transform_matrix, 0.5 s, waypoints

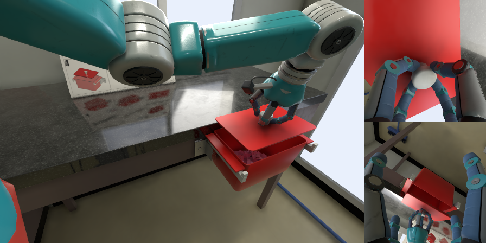R 510 -163 964, 36 39 -85, -74 68 0, 126, tips 0 -73 123, 72 0 123, 0 72 123, -72 0 123. L 561 123 903, 21 22 -95, -9 97 21, 24, tips 0 18 121, 19 0 122, 0 -19 121, -18 0 121. Base. Head 40 34. Camera 144 57 1132, 63 53 -56, 64 -77 0
right matrix: -0.576 -0.736 0.356 0.510 -0.626 0.677 0.387 -0.163 -0.526 0.000 -0.851 0.964; gripper: 0.126; thumb: 0.000 -0.073 0.123; index: 0.072 0.000 0.123; middle: 0.000 0.072 0.123; ring: -0.072 0.000 0.123
left matrix: -0.973 -0.091 0.213 0.561 -0.042 0.974 0.223 0.123 -0.228 0.208 -0.951 0.903; gripper: 0.024; thumb: 0.000 0.018 0.121; index: 0.019 0.000 0.122; middle: 0.000 -0.019 0.121; ring: -0.018 0.000 0.121
base: 0.000 0.000 0.000
head: 0.699 0.595

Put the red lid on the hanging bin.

right matrix: -0.575 -0.736 0.356 0.509 -0.626 0.676 0.388 -0.163 -0.526 0.000 -0.850 0.965
left matrix: -0.972 -0.099 0.213 0.563 -0.052 0.975 0.218 0.120 -0.229 0.201 -0.952 0.880; gripper: 0.009; thumb: 0.000 -0.003 0.109; index: -0.015 0.000 0.096; middle: 0.002 0.014 0.095; ring: 0.012 0.000 0.101
